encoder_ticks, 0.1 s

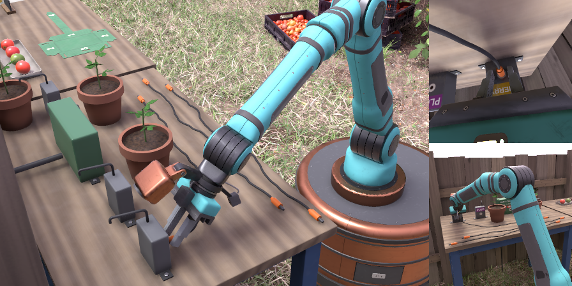R joints -12 21 89 -22 33 33, 979 148 853, 64 -7 -77, 11 99 0, 30. Camera 1392 872 1661, -49 -66 -57, -79 61 -2
1912,2291,3060,1795,2422,2425,30

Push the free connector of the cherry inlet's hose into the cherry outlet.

1912,2261,3076,1782,2454,2459,30
